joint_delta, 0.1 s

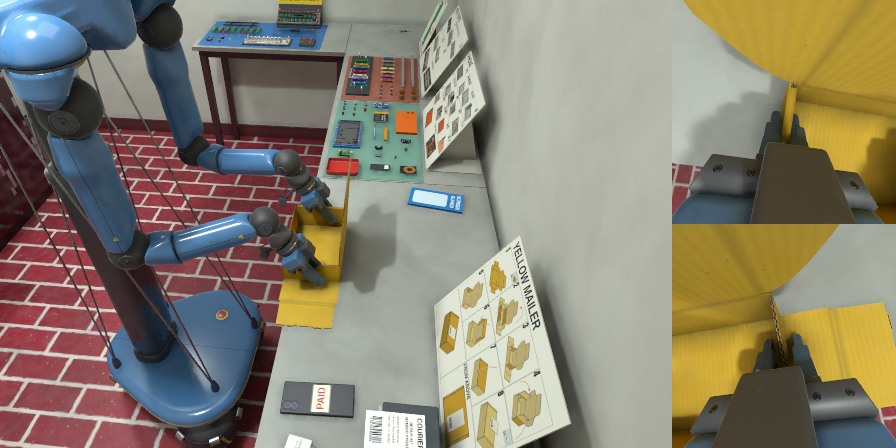R joints -19 -5 105 -12 -66 20, 516 -108 824, 58 1 -81, 1 -100 0, 26. L joints -17 -3 106 -10 -72 17, 523 119 836, 54 0 -84, 0 -100 0, 13. Torso joints 686. Base. Camera 656 -957 1773, -8 74 -66, 99 11 0

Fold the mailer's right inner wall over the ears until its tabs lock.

R501499498500505500500 L501500500502500498487 B500500500
